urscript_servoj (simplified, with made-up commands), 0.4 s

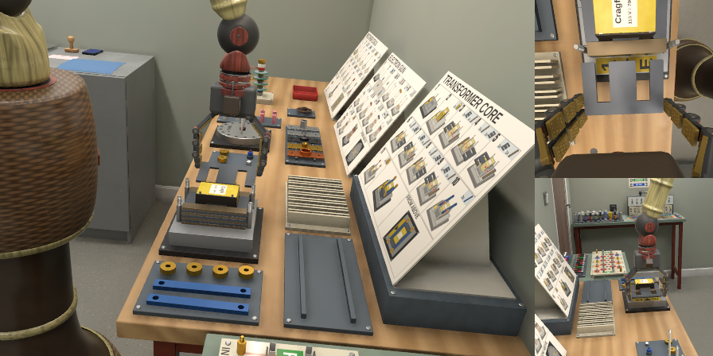R joints 28 29 16 115 -10 20 97, 450 -237 78, -3 -6 -100, -90 43 0, 119. Torso joints 303. Base. Camera 113 -1156 498, 39 83 -41, 92 -39 9
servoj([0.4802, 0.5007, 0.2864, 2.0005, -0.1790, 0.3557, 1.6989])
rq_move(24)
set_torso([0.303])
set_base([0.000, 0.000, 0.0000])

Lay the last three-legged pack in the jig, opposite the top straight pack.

servoj([0.4291, 0.4820, 0.3422, 1.9930, -0.5098, 0.3605, 2.0642])
rq_move(43)
set_base([0.000, 0.000, 0.0003])
